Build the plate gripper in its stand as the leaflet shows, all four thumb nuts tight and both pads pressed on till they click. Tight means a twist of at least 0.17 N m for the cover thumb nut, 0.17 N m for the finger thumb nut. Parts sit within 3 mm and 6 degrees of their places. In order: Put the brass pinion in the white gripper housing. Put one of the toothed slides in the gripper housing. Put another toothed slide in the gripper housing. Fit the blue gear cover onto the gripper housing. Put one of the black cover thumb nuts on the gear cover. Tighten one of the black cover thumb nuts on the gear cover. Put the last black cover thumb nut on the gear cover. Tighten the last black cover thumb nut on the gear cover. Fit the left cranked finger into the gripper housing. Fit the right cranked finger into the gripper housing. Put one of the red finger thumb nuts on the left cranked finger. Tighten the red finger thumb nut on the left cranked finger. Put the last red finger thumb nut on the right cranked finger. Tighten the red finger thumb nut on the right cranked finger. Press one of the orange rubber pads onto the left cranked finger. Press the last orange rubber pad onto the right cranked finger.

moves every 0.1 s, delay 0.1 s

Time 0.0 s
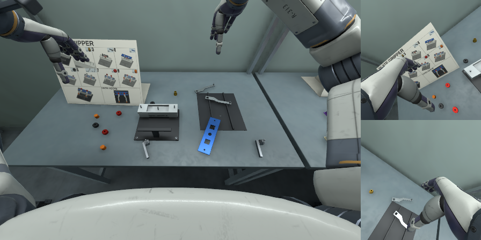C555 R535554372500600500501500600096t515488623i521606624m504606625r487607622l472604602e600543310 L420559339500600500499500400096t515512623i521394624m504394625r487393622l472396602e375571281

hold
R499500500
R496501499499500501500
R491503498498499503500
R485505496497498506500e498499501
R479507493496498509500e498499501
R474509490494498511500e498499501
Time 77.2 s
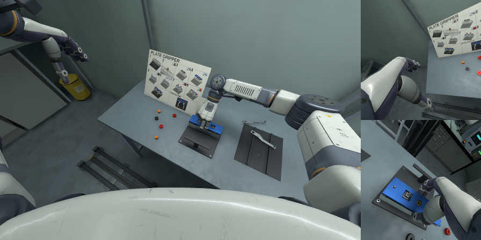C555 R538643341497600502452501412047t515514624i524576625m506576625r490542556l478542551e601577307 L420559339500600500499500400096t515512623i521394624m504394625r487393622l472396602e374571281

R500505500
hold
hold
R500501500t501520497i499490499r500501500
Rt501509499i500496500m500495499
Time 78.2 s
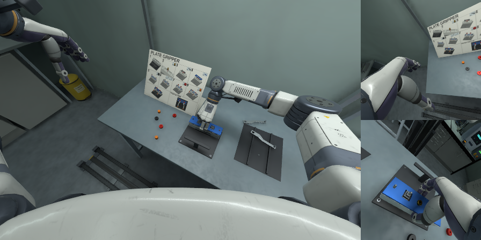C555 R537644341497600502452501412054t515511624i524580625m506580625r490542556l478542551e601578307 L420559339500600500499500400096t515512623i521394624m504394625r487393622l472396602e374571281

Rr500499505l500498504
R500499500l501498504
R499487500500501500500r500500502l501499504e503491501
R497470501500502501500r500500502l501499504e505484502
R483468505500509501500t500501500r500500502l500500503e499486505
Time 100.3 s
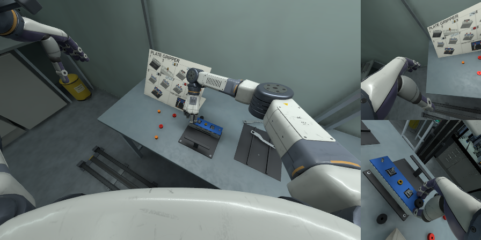C555 R521641350500600500485500401031t515524625i524570625m506570625r490540566l479539559e573575318 L420558339500600500499500400096t515512623i521394624m504394625r487393622l472396602e374571281

hold
Rt500505500i500495500m500495500
Rt500501500i500495500m500495500
Ri500495500m500495500
Ri500495500m500495500
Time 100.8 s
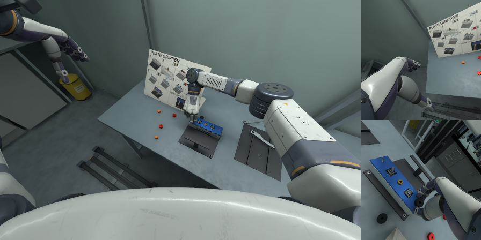C555 R521641351500600500484500401022t515527625i523564625m506564626r490540566l479539559e573575318 L420558339500600500499500400096t515512623i521394624m504394625r487393622l472396602e374571281

Rt500504499i500499500m500499499
Rt500510498i500498499m500497498r500500499l500501499
Rt501515496i499496498m500495497r500500497l501500497
Rt501516495i499494497m500493497l501501497
R499500500500513500500t501516496i499493498r500500497e509498499
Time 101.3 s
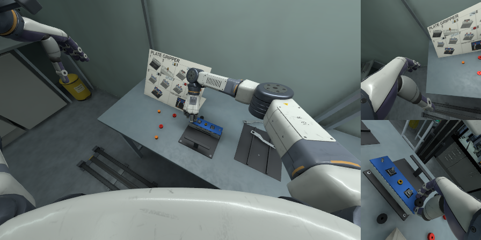C555 R521641350500600500484500401018t515529624i524562625m506562625r490540564l479539557e573575318 L420558339500600500499500400096t515512623i521394624m504394625r487393622l472396602e374571281

R499500500500535500500t501515496r500500497l501501498
R500499500501551500500l500500498
R500499500501557500500r500500497l500500498e553505482
R500500500500558501500
R500500500500558501500m500493497r500501497l500501498e551497476
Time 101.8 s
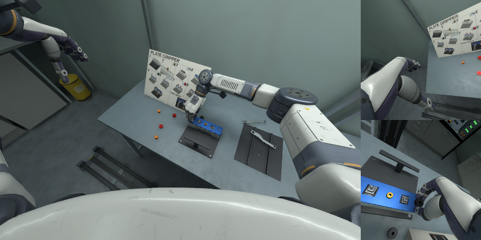C555 R520641351502600501424502435017t514529624i524561625m506562625r490540560l479540554e588576314 L420558339500600500499500400096t515512623i521394624m504394625r487393622l472396602e374571281

R500500500501554501500
R500500500501550501500e534484483
R501500501501546501500t503514496r500501498l500501498
R501500501501541500500
R500500500500537500500
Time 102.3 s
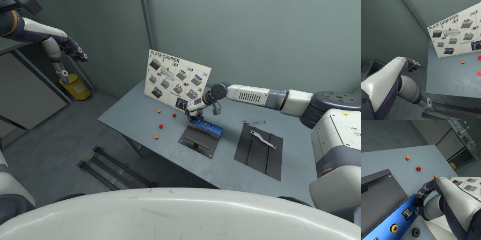C555 R521641351501600500402501517017t514530624i524561625m507562625r490541557l478541551e607571305 L420559339500600500499500400096t515512623i521394624m504394625r487393622l472396602e374571281

R500500500500535500500t504514496r499502499e510503492
R500500499500537500500e507527488
R500500499501541500500e503546484
R500500500501546500500e494552485
R501500500501552500500
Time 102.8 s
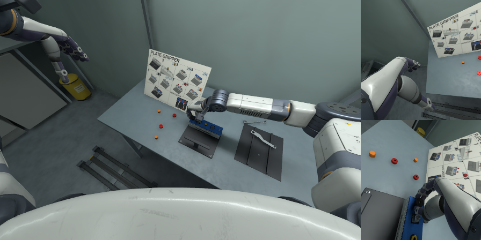C555 R520641350501600500432500574017t514530624i524561625m507562625r490543556l478542551e612577299 L420558339500600500499500400096t515512623i521394624m504394625r487393622l472396602e374571281

R501500500501552500500
R501500500501534500500
R501499500500514500500
Rt506514496m499492497
hold
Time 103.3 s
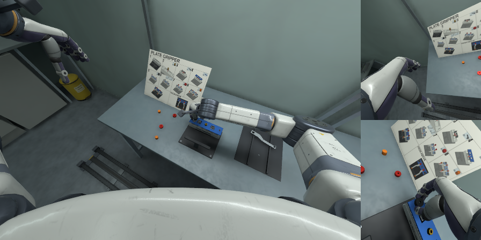C555 R521641351500600501483499598017t514530624i524561625m507562625r489543556l478542551e605592298 L420559339500600500499500400096t515512623i521394624m504394625r487393622l472396602e375571281

Rt506513496
Rt502506499i499496499m500496499
R500498500t499500500i500499500m501501500
R500496500t499498500i500502500m501503500
R500493500t499496500i500504500m500505500
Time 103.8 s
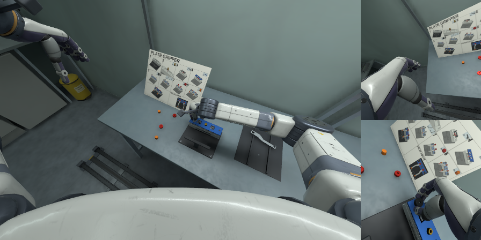C555 R521641351500600500483500598019t515528625i525562626m507563626r489543556l478542551e604592299 L420559339500600500499500400096t515512623i521394624m504394625r487393622l472396602e375571281

R500492500500486500500t500494500i500508500m500507500r500498502l500499502
R500493500499464499500i499507500r500499504l500499503
R500495500499452499500t501498500i499504500m500503500r500498507l501497504e523471497
R500497500500452500500l501499505e517469501
R501500500500456501500r500500504
